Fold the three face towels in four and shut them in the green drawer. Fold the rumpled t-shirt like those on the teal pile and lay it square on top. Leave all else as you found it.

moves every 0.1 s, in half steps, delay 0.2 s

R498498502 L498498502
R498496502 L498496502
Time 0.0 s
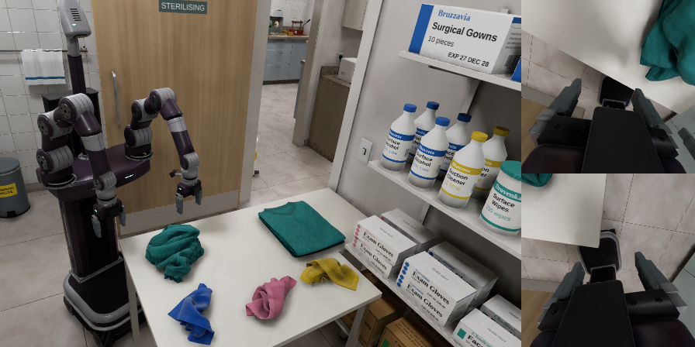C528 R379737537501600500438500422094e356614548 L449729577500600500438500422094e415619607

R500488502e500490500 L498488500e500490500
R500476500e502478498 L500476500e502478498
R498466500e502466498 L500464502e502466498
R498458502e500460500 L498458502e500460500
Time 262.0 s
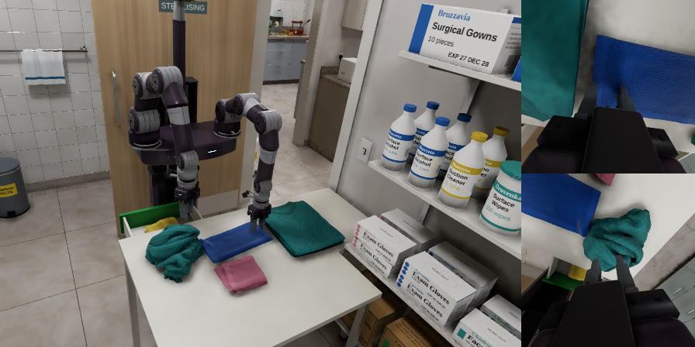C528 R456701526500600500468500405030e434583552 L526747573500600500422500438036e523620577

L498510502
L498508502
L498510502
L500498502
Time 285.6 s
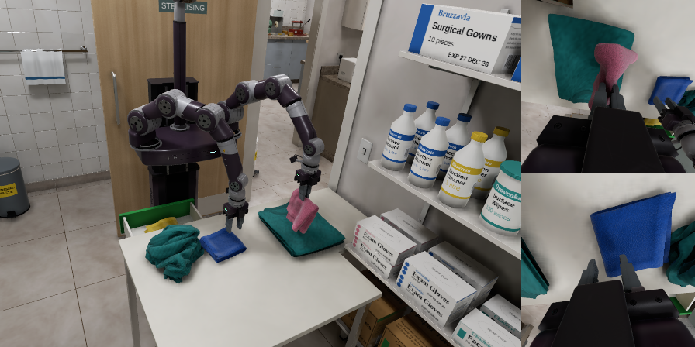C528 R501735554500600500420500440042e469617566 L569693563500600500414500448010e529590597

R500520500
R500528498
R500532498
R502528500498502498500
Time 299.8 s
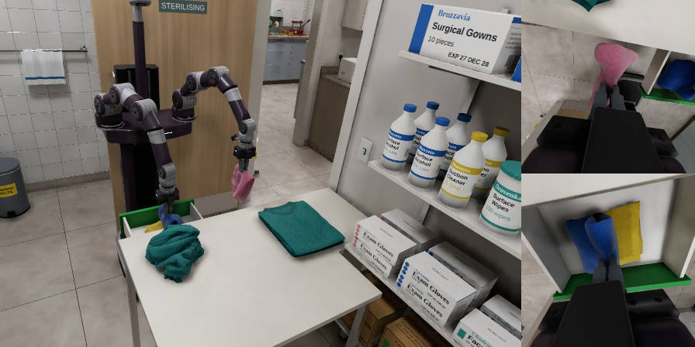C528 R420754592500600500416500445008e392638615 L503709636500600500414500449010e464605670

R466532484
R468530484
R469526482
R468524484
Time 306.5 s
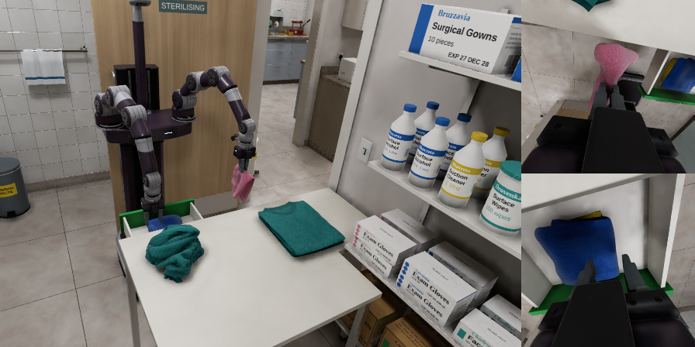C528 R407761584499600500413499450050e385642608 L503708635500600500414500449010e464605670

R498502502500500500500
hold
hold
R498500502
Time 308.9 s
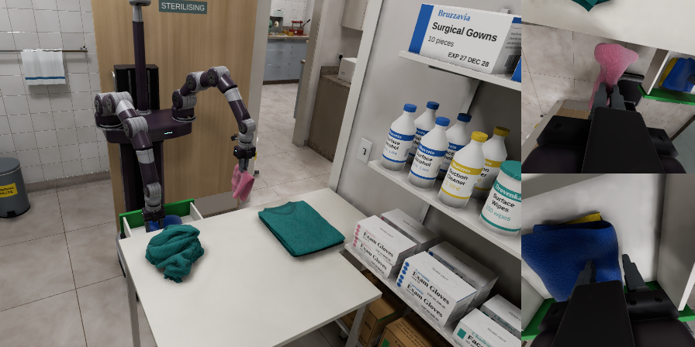C528 R408772584500600500413500451050e386653608 L503709635500600500414500449010e464605670

hold
R498500502500500500460
R498500502500500498460
R498500502500500500490
R496500501500500500494
R498500502500500500492
R498500502498500500494
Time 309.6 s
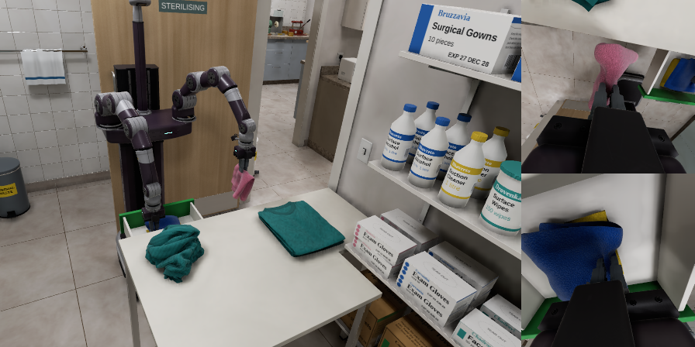C528 R408772584500600500413500451024e386653608 L503709635500600500414500449010e464605670

hold
R498500502500502500500
hold
hold
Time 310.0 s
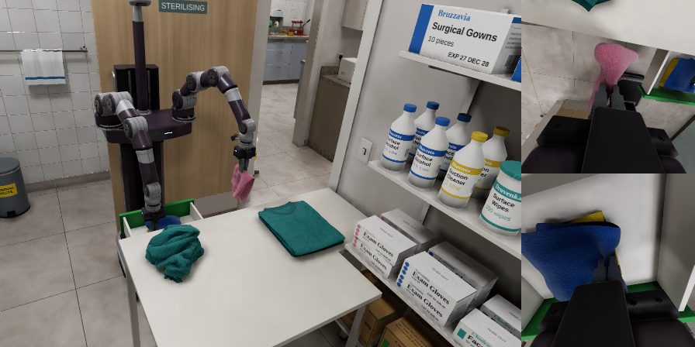C528 R408772584500600500413500451007e386653608 L503709636500600500414500449010e464605670

R498500500500500500500
hold
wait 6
R499486504
R499474504
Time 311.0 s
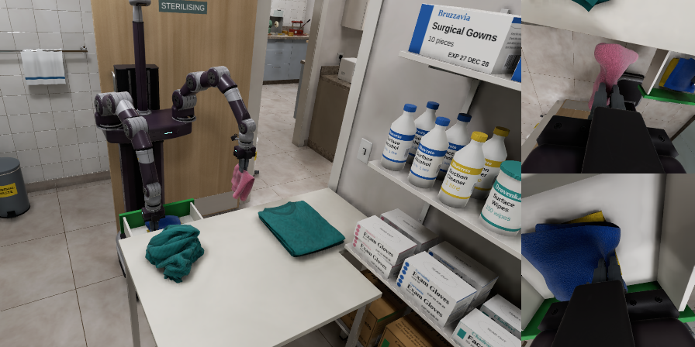C528 R408773584500600500413500451007e386653608 L503709636500600500414500449010e464605670

R501462504
R503452507
R507448507
R509450508
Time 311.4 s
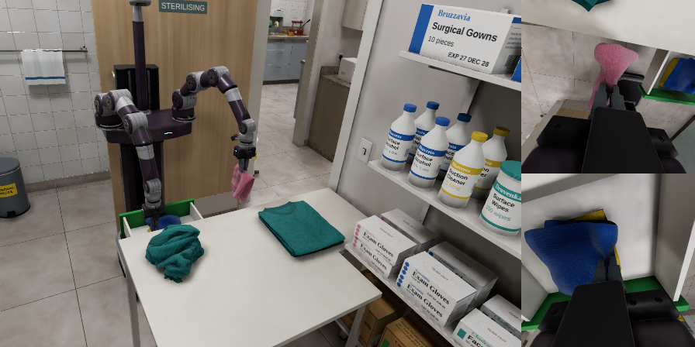C528 R408765585500600500413500451007e386646609 L503709635500600500414500449010e464605670

R513450508
R516452511
R520456514
R522456514
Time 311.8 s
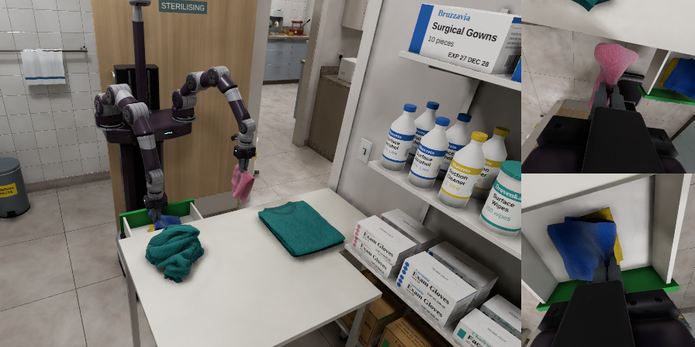C528 R411754587500600500413500451007e387636611 L503709635500600500414500449010e464605670

R523456517
R525456517
R525458517
R523458517
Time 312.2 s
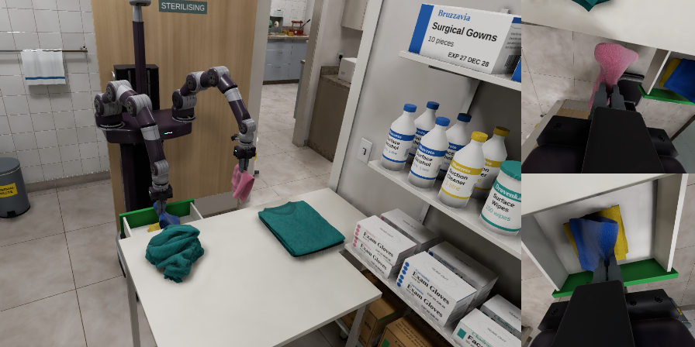C528 R416746590500600500413500451007e388630614 L503709635500600500414500449010e464605670

R525460517
R525460517
R527460517
R525464519
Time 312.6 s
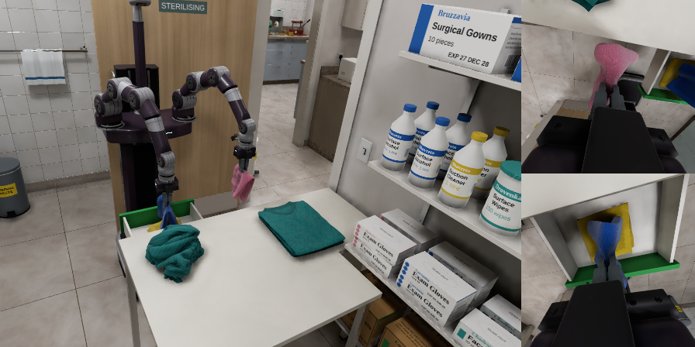C528 R423736594500600500413500451007e390623620 L503709635500600500414500449010e464605670

R520470514
R515478509
R505488505
hold
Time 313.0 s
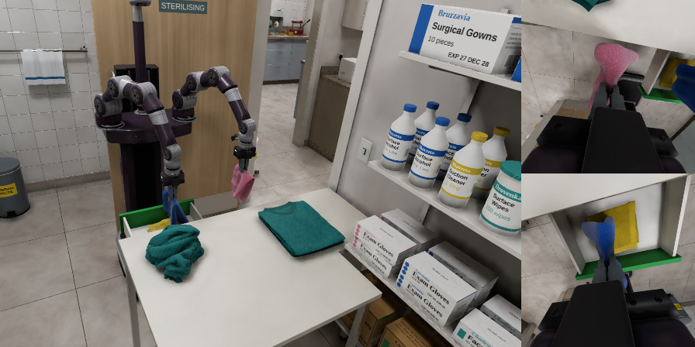C528 R428730597500600500413500451007e391619623 L503709636500600500414500449010e464605670

hold
hold
R498498502500502500500
hold
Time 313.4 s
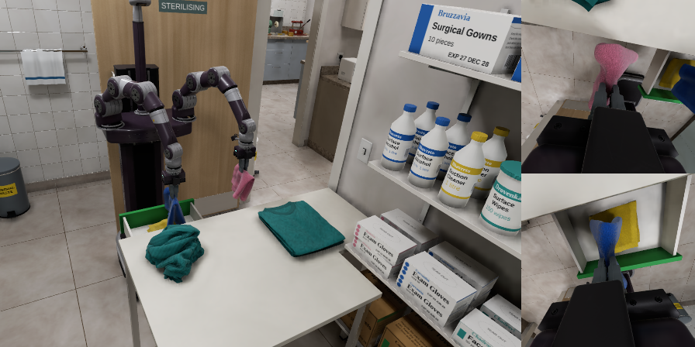C528 R428730597500600500413500451007e391619623 L503709635500600500414500449010e464605670

hold
hold
hold
hold
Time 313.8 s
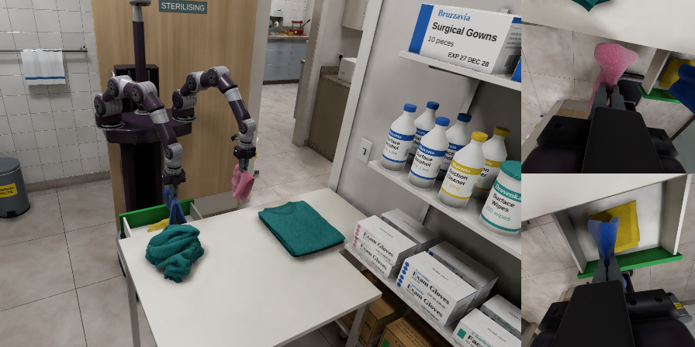C528 R428730597500600500413500452007e391619623 L503709636500600500414500449010e464605670

hold
hold
hold
hold
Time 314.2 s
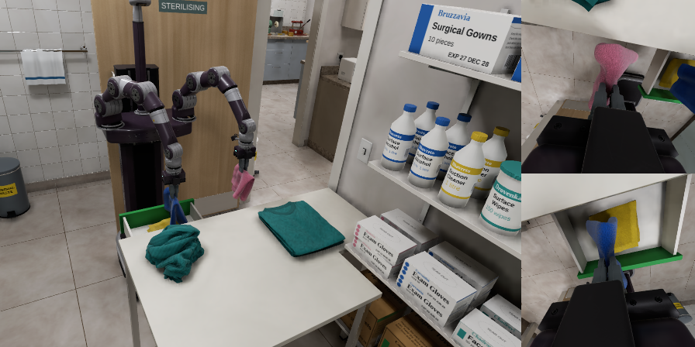C528 R428730597500600500413500451007e391619623 L503709636500600500414500449010e464605670

hold
hold
hold
R507500505500500500500
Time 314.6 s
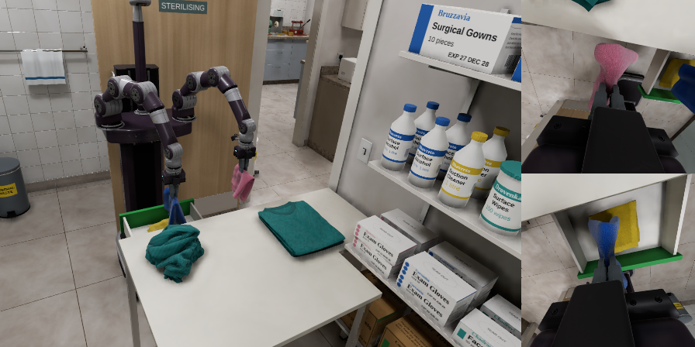C528 R428730597500600500413500451007e391619623 L503709636500600500414500449010e464605670

R520502512
R533504518500498500500
R541506522
R538508523500498500500
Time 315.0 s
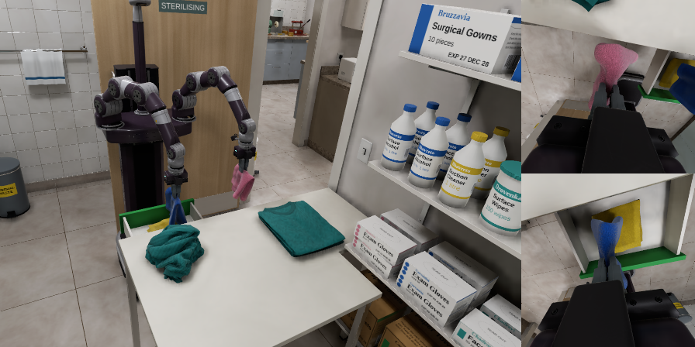C528 R431730599500600500413500451007e393620624 L503709635500600500414500449010e464605670

R531508518500496500500
R518510512
R501514504
R487518493
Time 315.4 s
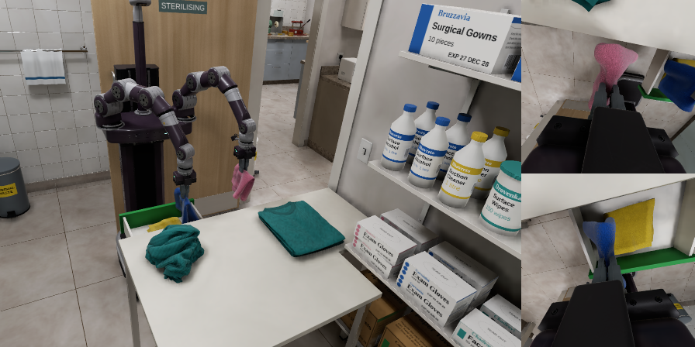C528 R440733604499600500414499449007e398626627 L503709636500600500414500449010e464605670

R476524487
R468528484
R463530481
R463528479
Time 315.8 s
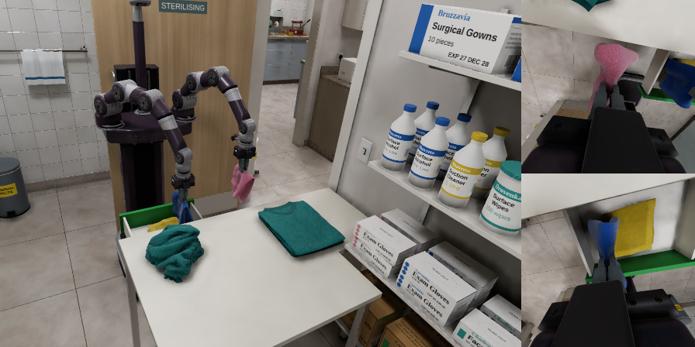C528 R437738602499600500414500449007e398628626 L503709635500600500414500449010e464605670

R463528481
R463530481
R463530481
R463530481
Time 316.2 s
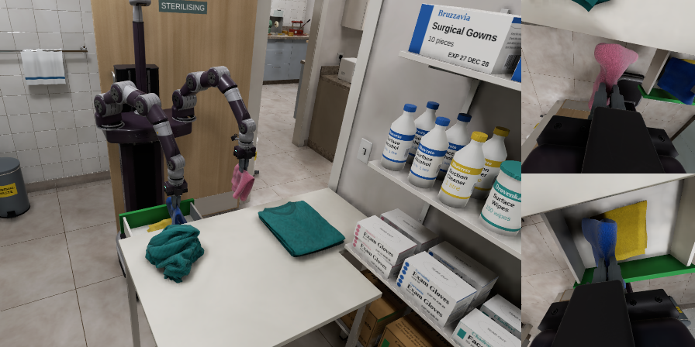C528 R428745597500600500414500449007e395632620 L503709636500600500414500449010e464605670

R463530479
R463530479
R463530479
R463532481
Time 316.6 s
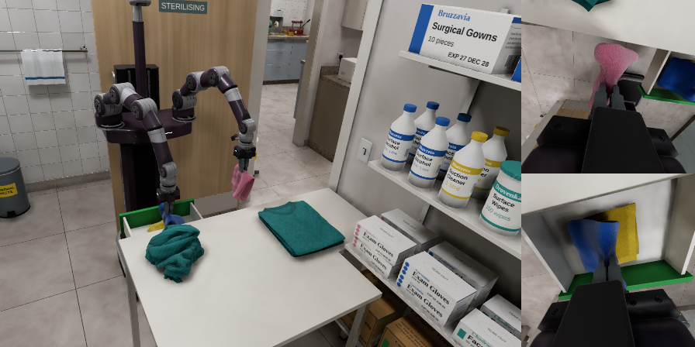C528 R422751592500600500414500449007e393635617 L503709636500600500414500449010e464605670

R465532483
R465532481
R467532482
R467528482
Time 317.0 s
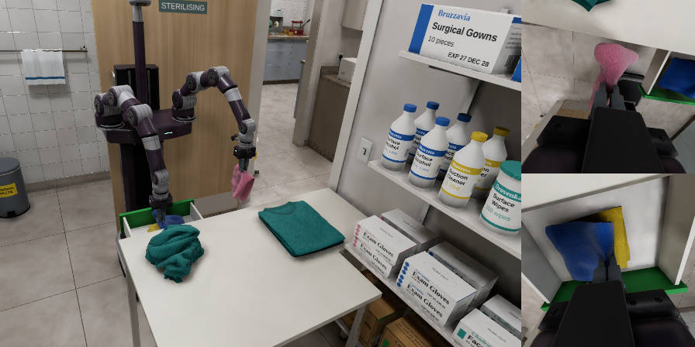C528 R414759588499600500414500449007e389640613 L503709635500600500414500449010e464605670

R467526482
R468524484
R470522484
R476518487
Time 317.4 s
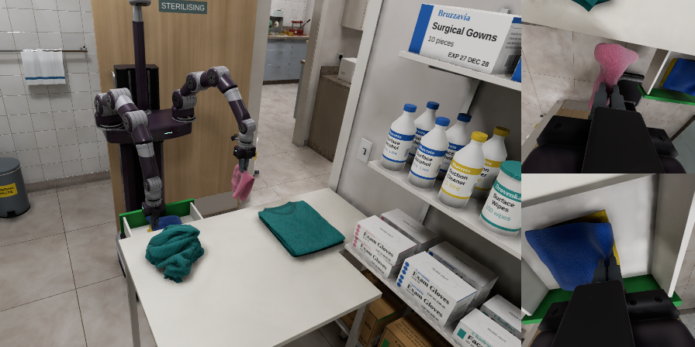C528 R407766583500600500414500449007e385647607 L503709635500600500414500449010e464605670

R483510491
R491504496
hold
hold
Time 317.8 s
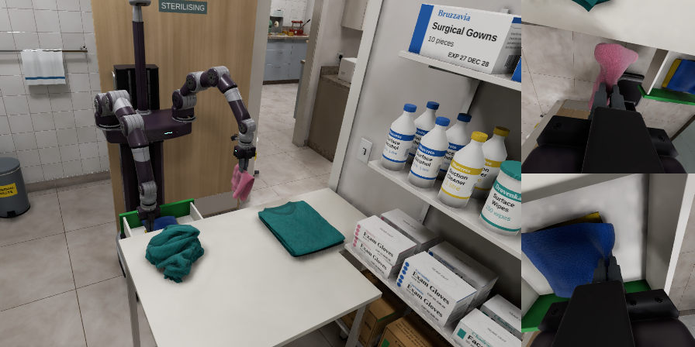C528 R403769581500600500414500449007e383650606 L503709635500600500414500449010e464605670

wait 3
R498498502500498500540
R498498502500498500540
R498498500500500500533
hold
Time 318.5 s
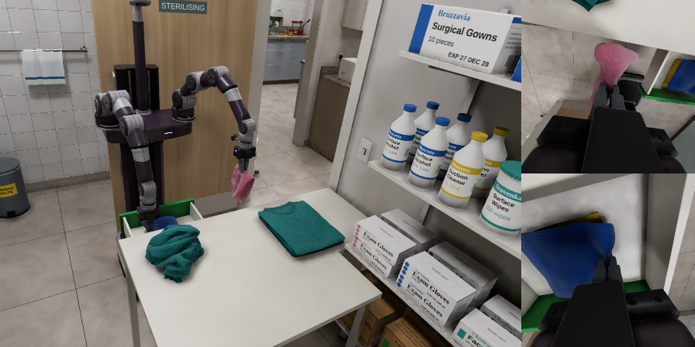C528 R403769581500600500415500448032e383650606 L503709635500600500414500449010e464605670

hold
hold
hold
R498490502500500500540
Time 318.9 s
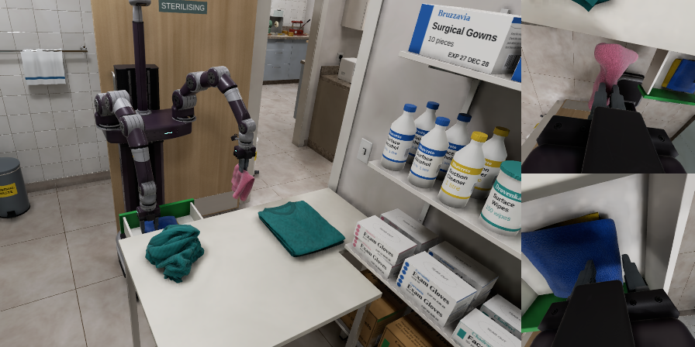C528 R403769581499600500414500448050e383650606 L503709635500600500414500449010e464605670

R498478502500500500540
R496470501500500498514
R495464503
R495458503
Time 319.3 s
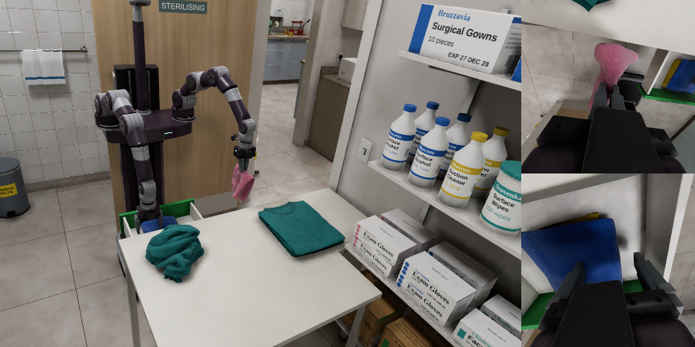C528 R403767581499600500414500448090e383648606 L503709635500600500414500449010e464605670

R495456503500500500500
R494448501
R490440500
R486430499
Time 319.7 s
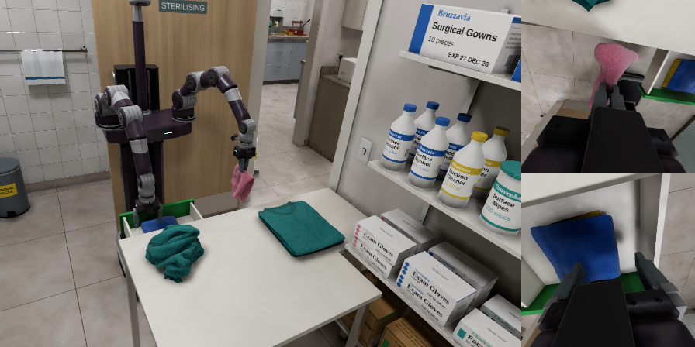C528 R402757582501600500414500448094e381637607 L503709635500600500414500449010e464605670

R482420501
R478414500
R478416498
R482432499
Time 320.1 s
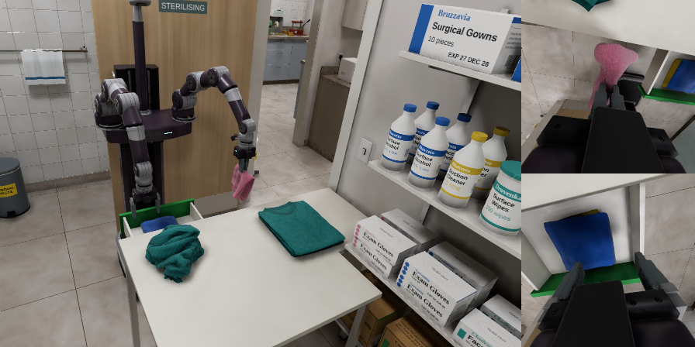C528 R399741581501600500414501448094e376621609 L503709635500600500414500449010e464605670

R488452500
R494478499
R498492500
hold
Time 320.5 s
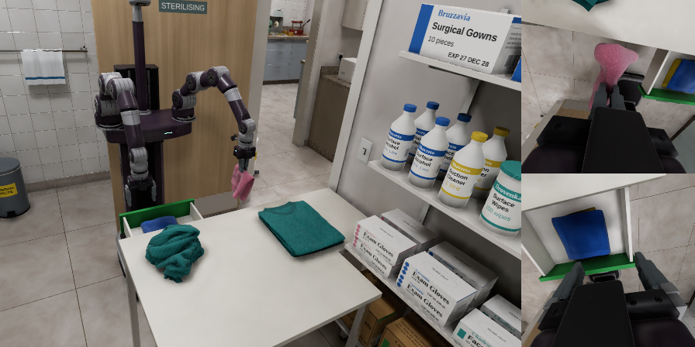C528 R396729581501600500414501448094e373613611 L503708636500600500414500449010e464605670

hold
R500514500500500500460
R504532501500500500460
R508548500498500500465
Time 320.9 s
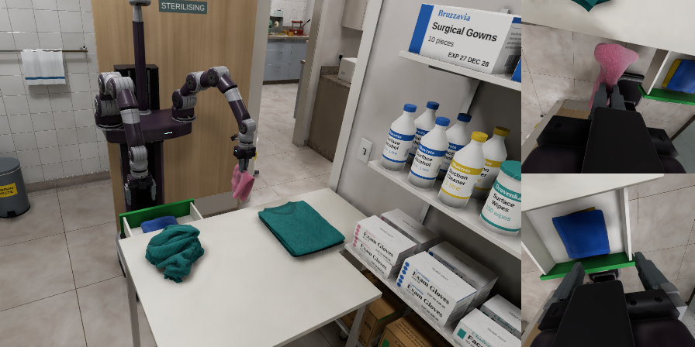C528 R396729581500600500414500448088e373614611 L503708635500600500414500449010e464605670

R511558498
R511562498500500500500
R510564500
R508564501
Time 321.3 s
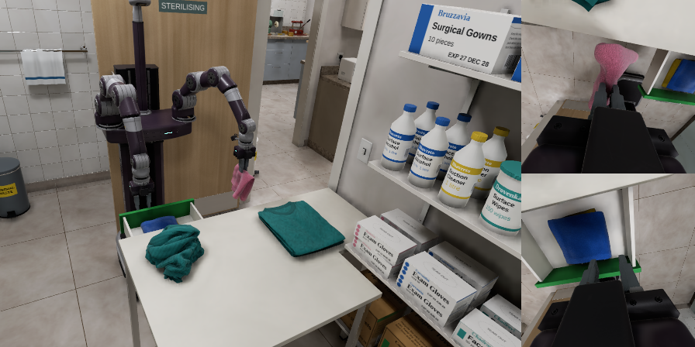C528 R398740580500600500414500448038e377624608 L503709635500600500414500449010e464605670

R504564503
R502564502
R501562504
R499550504
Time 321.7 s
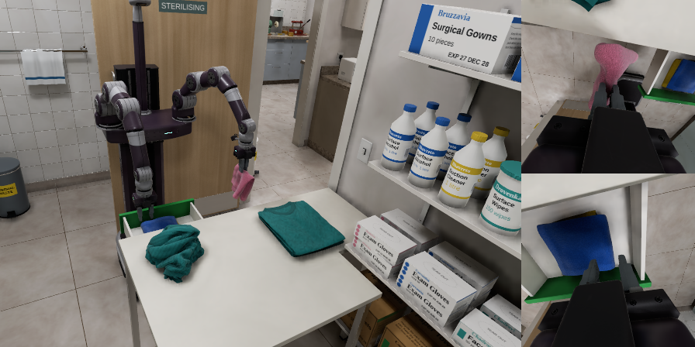C528 R400753580500600500415500448038e380634606 L503708635500600500414500449010e464605670

R500532502
R500514500
hold
hold
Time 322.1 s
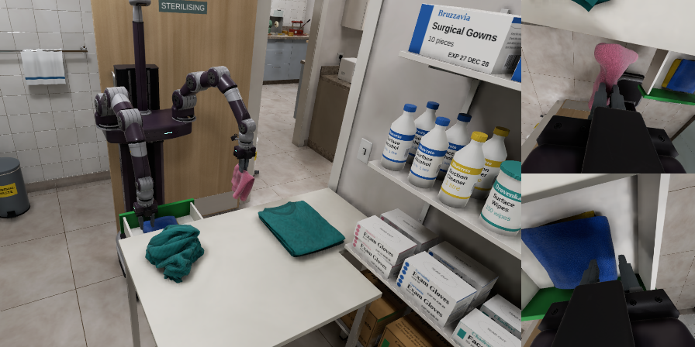C528 R400764581500600500414500448038e381644605 L503709635500600500414500449010e464605670

R498498502
hold
R498504502
R498508502
R500510502
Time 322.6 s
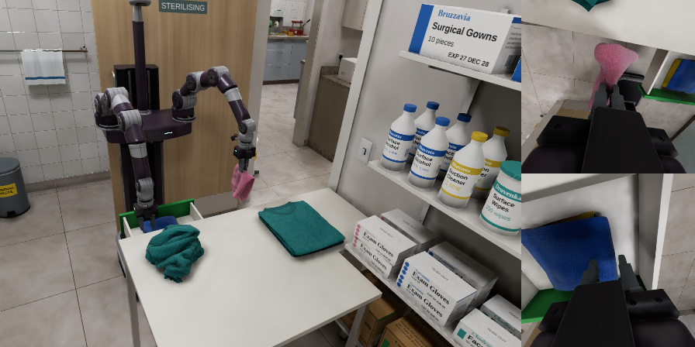C528 R401765581500600500414500448038e381645605 L503709635500600500414500449010e464605670

R500510502
R498508500
R498508500
R498510502
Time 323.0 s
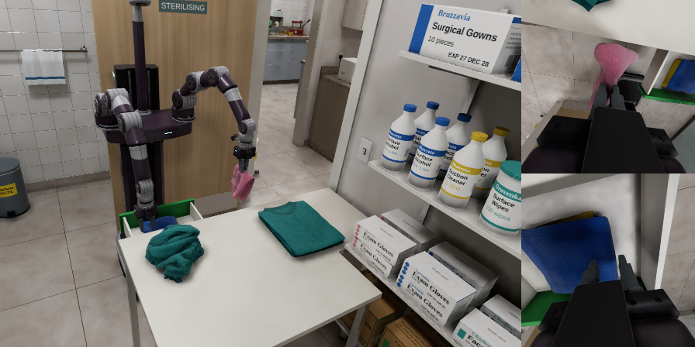C528 R401767581500600500414500448038e381648605 L503709635500600500414500449010e464605670

R498510502
R500510500
R500510502
R498510502
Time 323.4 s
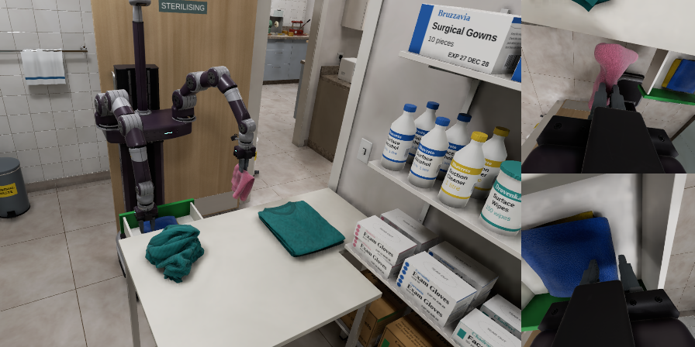C528 R401770581500600500414500448038e381649605 L503709635500600500414500449010e464605670

R498508502
R498510502
R498510502
R498510500
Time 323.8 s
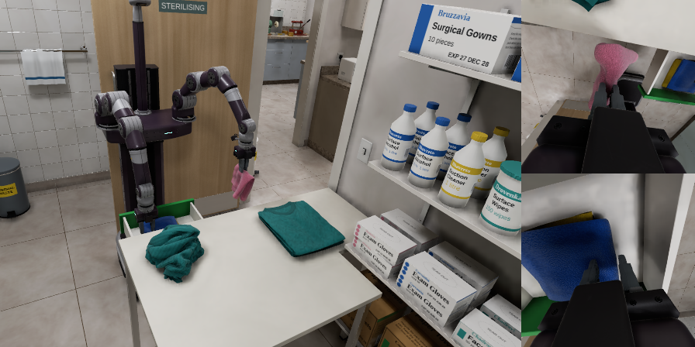C528 R401772581500600500414500448038e381652605 L503708635500600500414500449010e464605670

R498498502
R498494502
hold
hold
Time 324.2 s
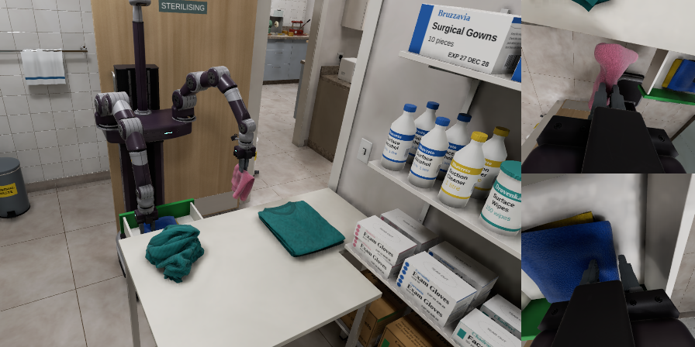C528 R401773581500600500414500448038e381653605 L503709636500600500414500449010e464605670

hold
hold
hold
R498500500500500500462
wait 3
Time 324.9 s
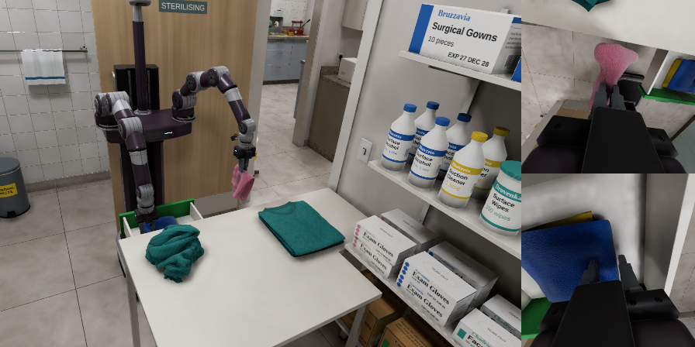C528 R401773581500600500414500448038e381653605 L503708635500600500414500449010e464605670

hold
hold
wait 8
R500488502
R501474504
